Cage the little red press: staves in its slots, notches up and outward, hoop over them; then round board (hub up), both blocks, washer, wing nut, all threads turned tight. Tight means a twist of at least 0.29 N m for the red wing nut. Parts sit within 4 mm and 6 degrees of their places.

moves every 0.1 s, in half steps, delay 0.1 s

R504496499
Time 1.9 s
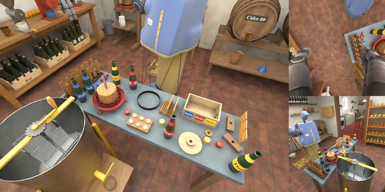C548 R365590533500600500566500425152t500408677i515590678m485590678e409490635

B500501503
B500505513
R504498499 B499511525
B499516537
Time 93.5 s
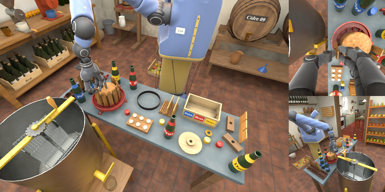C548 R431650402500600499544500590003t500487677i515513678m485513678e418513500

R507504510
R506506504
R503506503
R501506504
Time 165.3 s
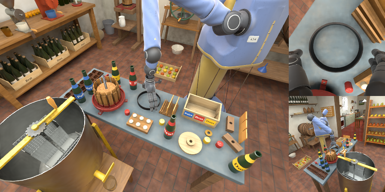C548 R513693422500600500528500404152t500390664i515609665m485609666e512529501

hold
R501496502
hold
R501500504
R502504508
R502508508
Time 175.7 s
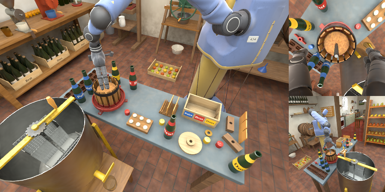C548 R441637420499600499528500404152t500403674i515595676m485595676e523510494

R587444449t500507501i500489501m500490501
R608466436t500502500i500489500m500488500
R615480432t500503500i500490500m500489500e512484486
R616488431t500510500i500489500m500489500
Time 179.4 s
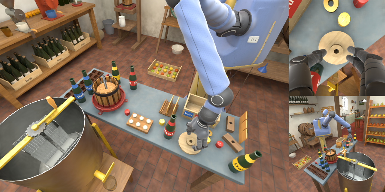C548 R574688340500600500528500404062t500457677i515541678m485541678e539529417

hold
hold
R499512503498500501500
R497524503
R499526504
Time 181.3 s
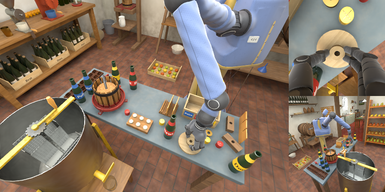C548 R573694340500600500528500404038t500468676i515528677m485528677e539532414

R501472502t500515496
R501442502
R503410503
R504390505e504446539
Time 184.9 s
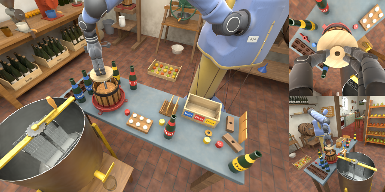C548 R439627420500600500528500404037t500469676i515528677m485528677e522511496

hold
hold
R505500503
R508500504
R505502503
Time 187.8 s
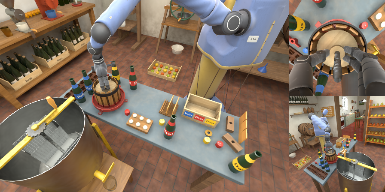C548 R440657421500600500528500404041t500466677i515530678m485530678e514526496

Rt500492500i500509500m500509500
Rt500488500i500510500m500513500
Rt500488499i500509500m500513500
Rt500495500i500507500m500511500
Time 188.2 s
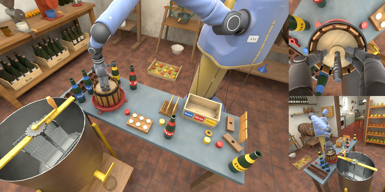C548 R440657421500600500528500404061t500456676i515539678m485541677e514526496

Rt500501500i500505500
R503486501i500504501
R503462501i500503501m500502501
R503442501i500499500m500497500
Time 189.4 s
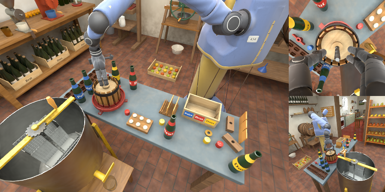C548 R440645421500600500528500404063t500457676i515542678m485542678e517520496

R503434501t500505500i500495500m500495500
R503412501500498500500t500501500i500499500m500499500
R527412493501492502500t500505500i500497500m500497500
R571428473499484503500t500502500e533454504
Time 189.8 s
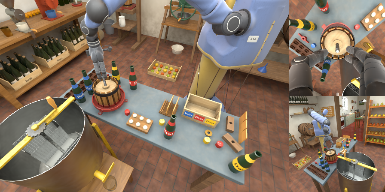C548 R440630421499600500529500404053t500462676i515537678m485537678e521513496

R607452459499478503500t500505499i500496499m500496499
R620472455499476503500t500499500i500499500m500499500
R624488454497474503500t500499500
R625496451497472503500
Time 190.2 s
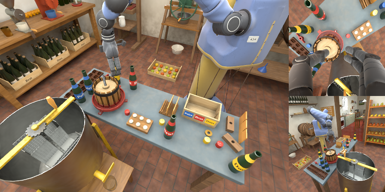C548 R463621412496600499545501411047t500465676i515535678m485535678e529503501

R627498451497470503500
R626500453496468501500e507490502
R628502453496466501500
R625504451494466502500
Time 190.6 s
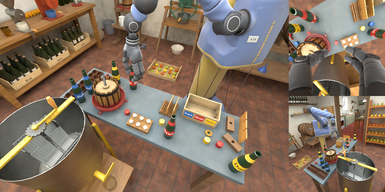C548 R494621399493600495567501426049t500464676i515535678m485535678e533498505

R626506453494466502500
R624506454494464502500
R625508451494464502500e495504477
R627510451494462502500e494506468
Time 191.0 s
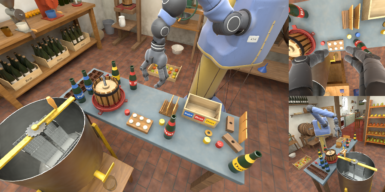C548 R518623390492599491582501443049t500464676i515535678m485535678e533497503

R626512453494462500500e489510466
R624512454492462501500e485514461
R624512454492464501500e487514454
R624514454493464498500e489516447
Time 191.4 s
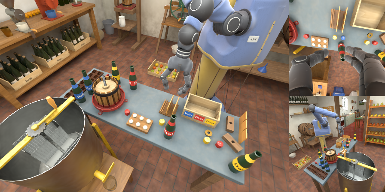C548 R545626379493598484595502469049t500464676i515535678m485535678e533497495

R623514452493462498500e489518439
R621516453493464498500e491516432
R623518452493464498500e494516424
R623518452493464498500e501516418
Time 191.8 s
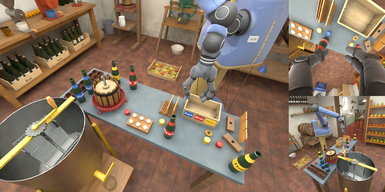C548 R572630369498598479600501495049t500464676i515535678m485535678e533498480

R621520453492466496500e507512416
R617520454492470496500e515510415
R616522454492470496500e522510411
R616526454492472496500e529510407
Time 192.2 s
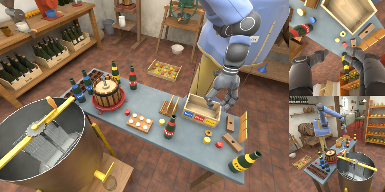C548 R602636357505597475597501523049t500464676i515535678m485535678e540497455

R614528455494474496500e535508405
R607532459494476496500e538510408
R595534463494478496500e525526414
R576536469496484495500e498552423
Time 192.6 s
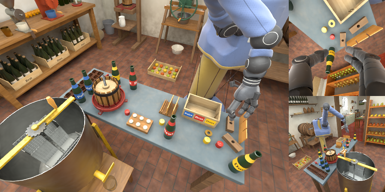C548 R623642349510596473592501538049t500464676i515535678m485535678e549497439

R554538478497488497500e490554436
R527538487497490497500e492542456
R511532496497494497500
R504514501
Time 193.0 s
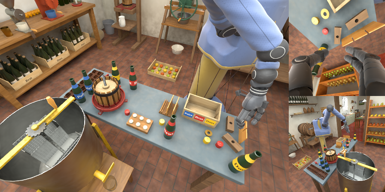C548 R633651345514595473589500546049t500464676i515535678m485535678e552504425

hold
hold
R501498502
R501506502499500503500
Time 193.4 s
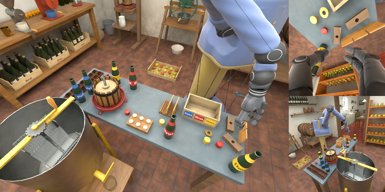C548 R633652345515595473588500547049t500464676i515535678m485535678e551506424

R498524501496500508500e509514476
R500544500495500510500e496540461
R500564500e485562452
R501576502e488560451
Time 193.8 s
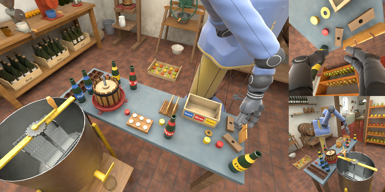C548 R633660344510595470588505547049t500464676i515535678m485535678e552509419

R501582502
R503580503
R503570503
R501558504
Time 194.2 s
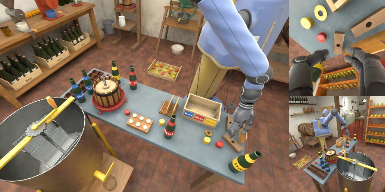C548 R632678344510595471588505547049t500464676i515535678m485535678e553520408

R501544504
R501530502
R503512501
hold
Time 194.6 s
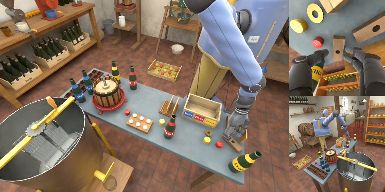C548 R632687344510595470588506546049t500464676i515535678m485535678e554527402

hold
hold
hold
R501474502t500498500i500501500m500501500
R501446502
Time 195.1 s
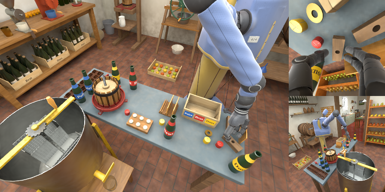C548 R632687344510595470588505546049t500464676i515535678m485535678e554527402

R501422504502502499500
R504408501506508498500i500501500m500501500
R518406492517522494500
R532420483528536489500
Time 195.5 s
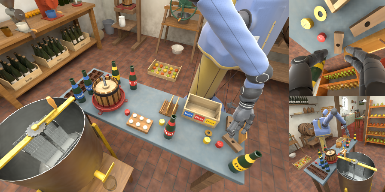C548 R633670344510596473591502542052t500462676i515536678m485536678e553515411

R545454475533542485500
R548490472534544483500
R533538479531544479500
R516572491524540477500
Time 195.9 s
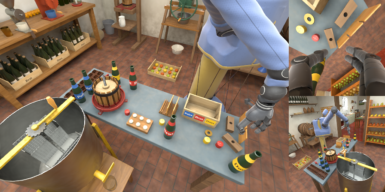C548 R641662340515598490598487515052t500462676i515536678m485536678e559514407

R504582499514524485500
R501572502504508494500
R504556505
R504540505
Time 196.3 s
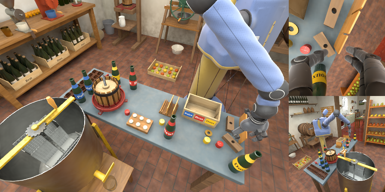C548 R643679338524597499597476494052t500462676i515536678m485536678e557528399

R501520504
hold
R501496502
hold
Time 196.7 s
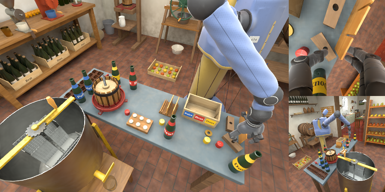C548 R643684339524597499597476494052t500462676i515536678m485536678e557531396

hold
hold
R505508503499500498500
R509518503
R508520504
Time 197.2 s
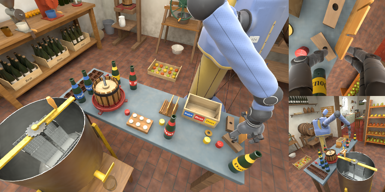C548 R644685339524597498597476494052t500462676i515536678m485536678e557532396

R503516501
R501512502
R503508501
R505504496
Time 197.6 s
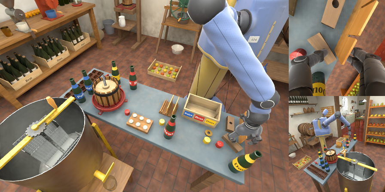C548 R644690339525597498597475494052t500462676i515536678m485536678e558534394

R509502489
R511500482t500499501
R514500477
R513500475
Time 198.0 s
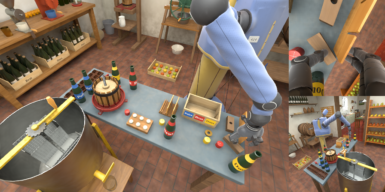C548 R646690336524597498597476494051t500462676i515536678m485536678e561534391

R513502475
R513502481
R510500486
R508494491
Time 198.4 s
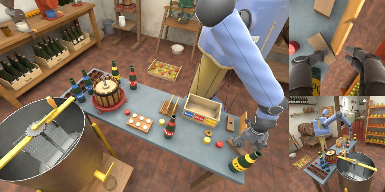C548 R648690331524597499597476494051t500463676i515536678m485536678e564534389

R503488497
R503474501t500499501
R501464504
R501472504t500501500
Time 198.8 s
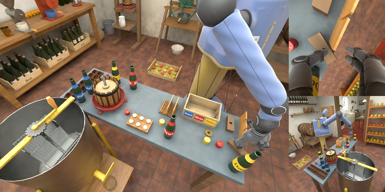C548 R649688330524597498597475494052t500461677i515536678m485536678e564533390

Rt500501499
hold
hold
R487498494499480511500t500496500i500504500m500504500
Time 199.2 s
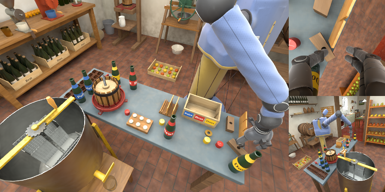C548 R649684330525597498597475494052t500462677i515536678m485536678e564532391

R474498485500458519500t500495500i500505500m500505500e548488472
R476500483497450524500e547500468
R477506486495450525500e538514469
R485514492493452523500e536520467
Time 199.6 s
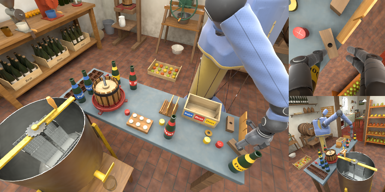C548 R644685327514599502597486518060t500458676i515540678m485540678e571529387

R493524498493462519500e524530469
R498516501495478512500e512526479
hold
hold
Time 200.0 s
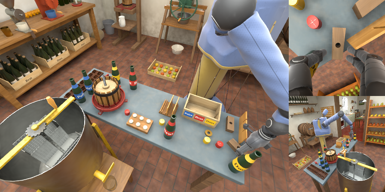C548 R641689326500600500589500545061t500458676i515541678m485541678e576534382

hold
hold
R505506503
R508514504
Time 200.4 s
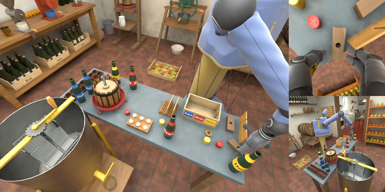C548 R641689326500600500589500545061t500458676i515541678m485541678e576534382

R506522504
R503524503
R501522504
R501518504
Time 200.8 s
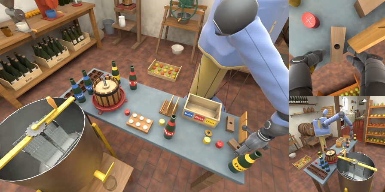C548 R642695326500600500589500545061t500458676i515541678m485541678e578537379

R501510502
hold
hold
hold
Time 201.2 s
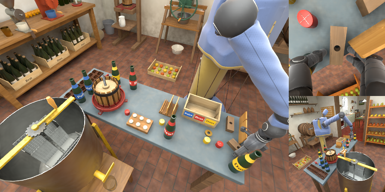C548 R642697326500600500589500545061t500458676i515541678m485541678e578538379

Rt500508500i500492500m500492500
Rt500512500i500488500m500488500
Rt500512500i500488500m500488500
Rt500511500i500488500m500488500
Rt500503500i500498500m500498500
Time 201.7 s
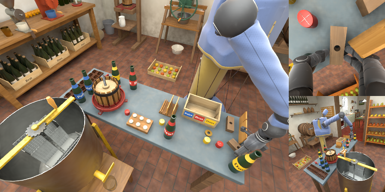C548 R642697326500600500589500545041t500468676i515531678m485531678e578538379

Rt500507498i500496499m500496499
Rt500513495i500492497m500492497
Rt500513495i500490497m500491497
R503482503t500515496i500488497m500488497
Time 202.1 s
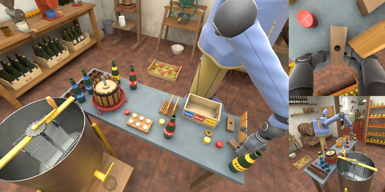C548 R642697326500600500589500545035t500471676i515529678m485529678e578538379

R501458504t500514496
R501428502
R501404502
R503386501
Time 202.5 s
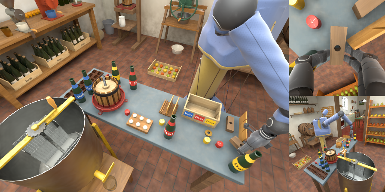C548 R642683326500600499589500545035t500471676i515529678m485528678e576530384

R503374503e486442542
R503366501e474462542
R503366501e471472539
R491370505e478462543
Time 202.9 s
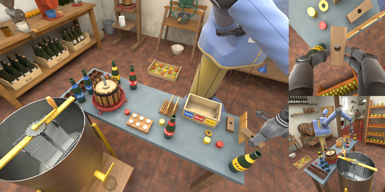C548 R642659326500600499589500545035t500471676i515529678m485528678e571521392

R477374514503498501500
R450396529503494501500
R415430544501492502500
R400456549501492502500
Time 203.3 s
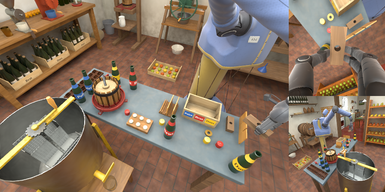C548 R634635330500600500588500548035t500471676i515529678m485528678e564511405

R406472547503492501500e438498568
R413478543503494501500e445500564
R408478546501492502500e437510571
R395476553501490502500e427522580
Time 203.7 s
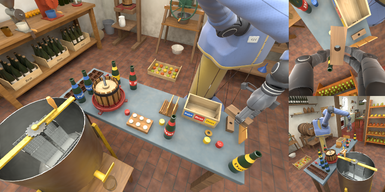C548 R612630340501600500585499552035t500471676i515528678m485528678e549510422

R382478559501488502500e423532586
R379480560501488502500e425540587
R386482556501488504500e433542580
R399484551501488504500
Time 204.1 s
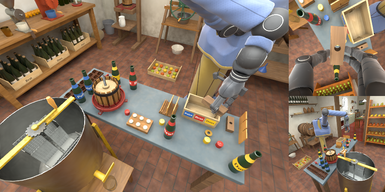C548 R587626352502600499580499560035t500471676i515528678m485528678e531517442

R408486546501490504500
R415488542501490504500
R422490540503492503500e472526551
R426490538503492503500e489494556
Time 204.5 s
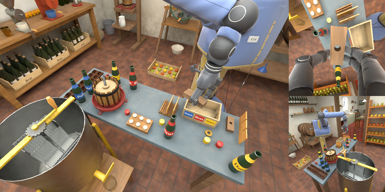C548 R567623361501600499575500566035t500471676i515528678m485528678e519527458

R424490539501492504500e506458565
R421488540501492502500e522432569
R414488545501490502500e535418569
R401488551501488502500e528438569
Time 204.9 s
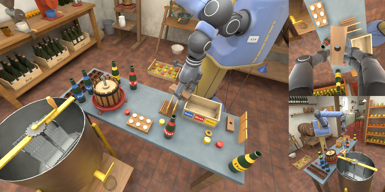C548 R549622369501600500570499571035t500471676i515528678m485528678e519520472

R389490555501488502500e509476567
R384492556499488503500e499494563
R382492557499486503500e501494556
R384492558501486502500e508486546
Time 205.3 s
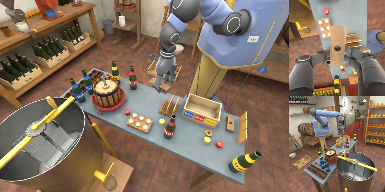C548 R524621381501600499563500577035t500471676i515528678m485528678e522512488

R385494560501488502500e528460529
R384494558501488502500e529458518
R384494558501488502500
R380498559501488502500
